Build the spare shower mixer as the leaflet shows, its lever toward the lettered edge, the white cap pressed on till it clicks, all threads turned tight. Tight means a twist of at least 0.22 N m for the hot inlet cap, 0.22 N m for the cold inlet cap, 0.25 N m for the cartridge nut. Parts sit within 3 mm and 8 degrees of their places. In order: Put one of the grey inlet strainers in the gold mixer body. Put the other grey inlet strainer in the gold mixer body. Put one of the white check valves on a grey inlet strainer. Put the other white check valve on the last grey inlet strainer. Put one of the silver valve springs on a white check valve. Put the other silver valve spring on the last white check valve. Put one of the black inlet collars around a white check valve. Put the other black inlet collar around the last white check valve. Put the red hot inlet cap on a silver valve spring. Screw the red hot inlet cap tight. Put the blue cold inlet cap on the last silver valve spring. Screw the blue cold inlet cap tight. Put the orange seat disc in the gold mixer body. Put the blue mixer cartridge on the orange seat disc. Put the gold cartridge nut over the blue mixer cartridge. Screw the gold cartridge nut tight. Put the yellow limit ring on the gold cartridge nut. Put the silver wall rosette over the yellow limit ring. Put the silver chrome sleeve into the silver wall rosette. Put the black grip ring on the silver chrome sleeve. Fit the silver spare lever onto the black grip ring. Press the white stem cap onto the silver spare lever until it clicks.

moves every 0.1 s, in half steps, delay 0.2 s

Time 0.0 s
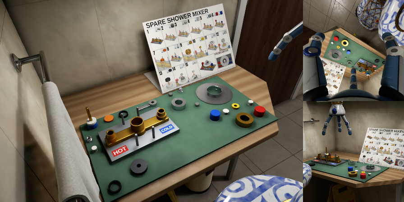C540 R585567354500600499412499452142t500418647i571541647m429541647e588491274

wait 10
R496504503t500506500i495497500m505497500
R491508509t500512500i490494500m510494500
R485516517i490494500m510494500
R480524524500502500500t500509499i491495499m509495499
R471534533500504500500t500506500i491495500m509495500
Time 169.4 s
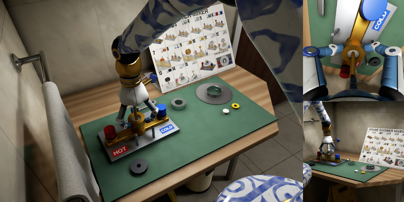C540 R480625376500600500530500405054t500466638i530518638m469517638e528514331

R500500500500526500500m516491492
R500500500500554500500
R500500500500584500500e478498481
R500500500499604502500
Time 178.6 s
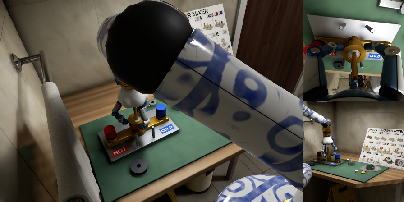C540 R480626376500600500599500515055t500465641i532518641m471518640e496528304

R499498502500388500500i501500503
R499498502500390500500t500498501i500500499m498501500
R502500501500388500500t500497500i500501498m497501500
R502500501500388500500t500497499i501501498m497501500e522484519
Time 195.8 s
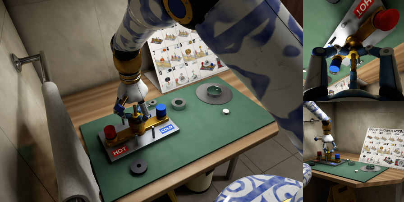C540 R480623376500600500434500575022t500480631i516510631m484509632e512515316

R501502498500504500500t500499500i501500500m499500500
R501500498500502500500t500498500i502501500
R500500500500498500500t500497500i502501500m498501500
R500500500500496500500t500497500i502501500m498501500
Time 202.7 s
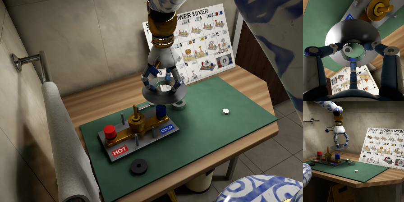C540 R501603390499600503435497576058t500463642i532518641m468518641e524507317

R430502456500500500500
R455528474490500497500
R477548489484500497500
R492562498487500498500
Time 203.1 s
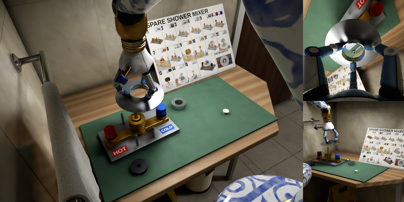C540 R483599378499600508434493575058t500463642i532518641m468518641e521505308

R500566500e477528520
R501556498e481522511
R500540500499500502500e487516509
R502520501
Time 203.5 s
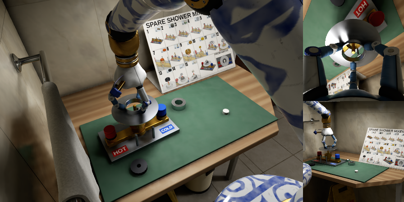C540 R480611376501600500434500575058t500463642i532519641m468518641e515511313

hold
hold
hold
R500500500i486493495m515494495
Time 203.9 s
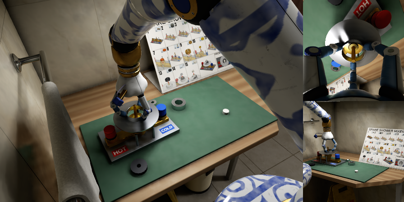C540 R480617376500600500434500575058t500463642i532519641m468518641e513513314

R501502498
R501506498
R501508498
R500510500
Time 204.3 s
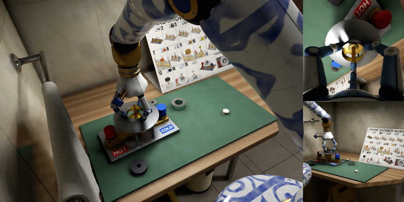C540 R480617376500600500434500575058t500463642i532518641m468518641e513513314

R500508500
R500508500
R500508500
R500508500
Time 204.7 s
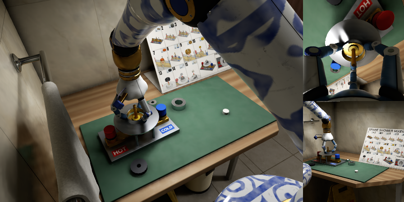C540 R480619376500600500434500575058t500463642i532518641m468518641e512514314

R500508500
R501508498t500507498i489495497m511495497
R501506498500498500500t500502499i496498499m504498499
R500502500500496500500t500499501i500500501m500500501
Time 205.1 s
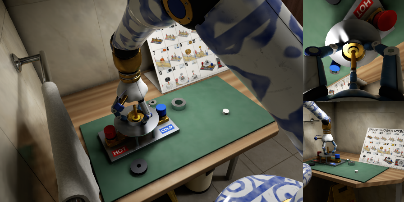C540 R480621376500600500434500575058t500463642i532518641m468518641e512515315

R500500500500498500500t500498502i501500502m499501502
R501498498500502500500t500498503i502501503m499501503
R501496498t500498504i502501504m499501504
R500494500t500497504i503502504m497502504
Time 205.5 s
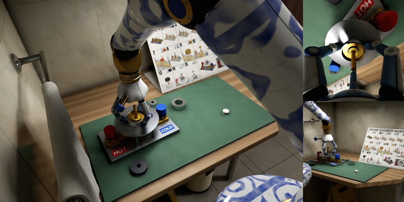C540 R480621376500600500433500575062t500461643i534519643m466519643e512515315

Ri501501502m498501502
Rt500497501i501501501m498501501
Ri501501500
Rt500498499i502501500m498501500
R500498500
R500484500
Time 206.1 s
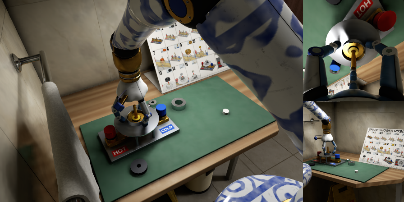C540 R480621376500600500434500575070t500457647i537521647m463521647e512515315

R502466501t500499500
R502444501
R504428502t500503497i497499497m503499497
R516438512t500503499i496498499m504498499
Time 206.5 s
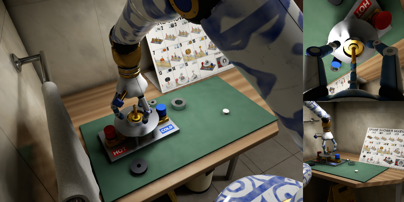C540 R480616376500600500434500575073t500456647i538522647m462522647e513513314

R532462526t500508498i491495498m509495498
R554490546t500501500i499499500m501499500
R573514561t500505498i494497498m506496498
R583536571500502500500t500498498i503502498m497502498
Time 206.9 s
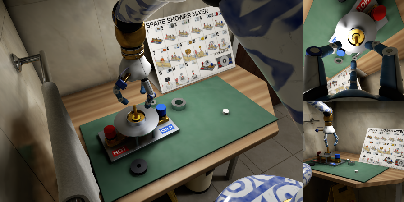C540 R484605380499600500434499575061t500461645i533519645m467519645e518509313

R585550572t500502499i498499499m502499499e509530555
R585556572t500497499i504502499m496503499
R584560569501500498500t500498500
R574564562
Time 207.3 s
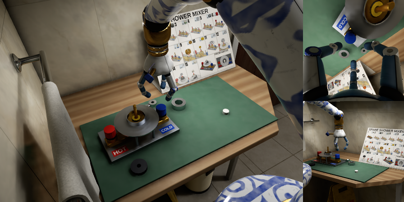C540 R502613395499600500435500576060t500461643i532519643m468519643e521512323

R558568550i502501500
R534556530m499500500
R514540511
R504520502
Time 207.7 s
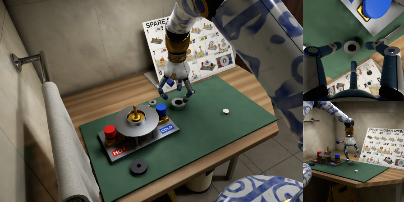C540 R516627407500600499435501576065t500459643i535520643m465521643e525522337

hold
hold
hold
hold
R501506503
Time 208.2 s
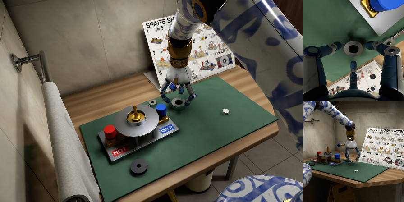C540 R517631408500600500435500576065t500459643i535520643m465520643e525524340

R503516504
R503526504
R501532503
R501526503
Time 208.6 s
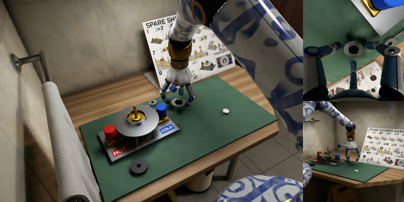C540 R518633408500600500435500576066t500459643i535520643m465520643e525525340

R500516500
R501508498
hold
hold
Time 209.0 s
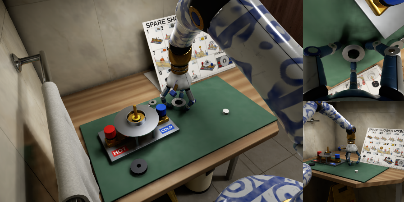C540 R518638409500600500435500576066t500459643i535520643m465520643e524528342

Rt500502498i498499497m502499497
Rt500506493i493496490m507496490
Rt500511491i494496494m506496494
Rt500508497i497498499m504498499
Rt500503500i495497501m505497501
Rt500503501i491495499m509495499
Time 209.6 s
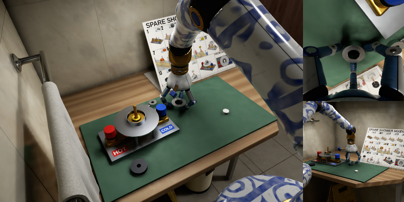C540 R518638409500600500435500576053t500465637i530517636m470517636e524528342

hold
Rt500505498i491495496m508496496
R500500500m508497497
Ri492496496
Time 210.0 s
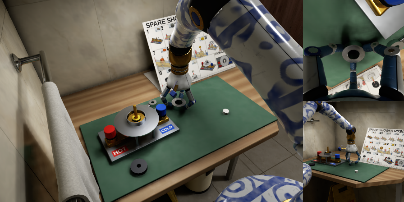C540 R518638409500600500435500576050t500467638i529516638m472515638e524528342

Ri492497497
R500498500
R500490500m507498497
R498476499
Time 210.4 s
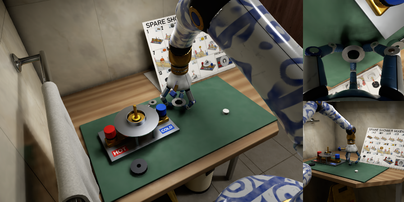C540 R518638409500600500435500576049t500467638i529516637m472515637e524529342

R494452495
R485430486
R465416467e490452451
R444412451e483450439
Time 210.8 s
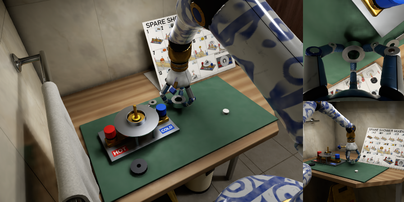C540 R517633408500600500435500576049t500467638i529516637m472516637e525526340

R426420438e481454433
R417432432e481462433
R414442425t500504499m508497497
R412448424
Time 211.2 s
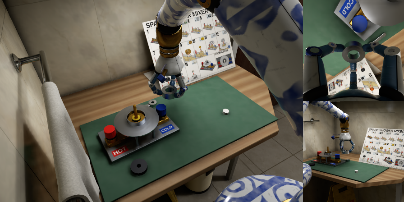C540 R506615399500600501435499576049t500467638i529516637m472516637e522515328

R417456429
R426468438
R446490454i491497497
R466512473
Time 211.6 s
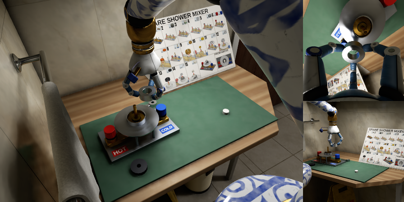C540 R488604383500600501435500576049t500467638i529516637m472516637e519509315

R486538489
R495556496499498502500
R500554500
R501540503
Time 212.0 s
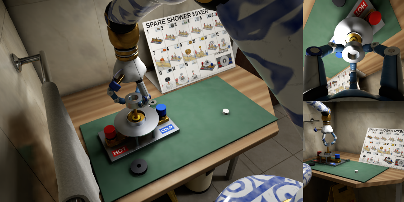C540 R480606376500600500435500576049t500467638i528516637m472516637e516510312

R502522501m508498497
hold
hold
hold
